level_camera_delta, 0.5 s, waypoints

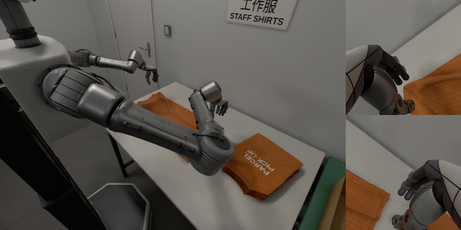R 228 589 730, 0 100 0, 72 0 70, 38, tips 14 23 134, 25 77 135, 7 78 135, -12 78 131. L -163 590 1131, 0 100 0, -71 0 -70, 38, tips 14 -24 134, 25 -78 135, 7 -78 135, -11 -78 131. Base. Camera 792, -1 63 78, 100 2 0

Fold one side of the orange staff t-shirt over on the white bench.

R471510477500500500488t500503500i500498500m500498500r500498500 L476518458500495500499t500501500i500500500m500500500r500500500 B500500500
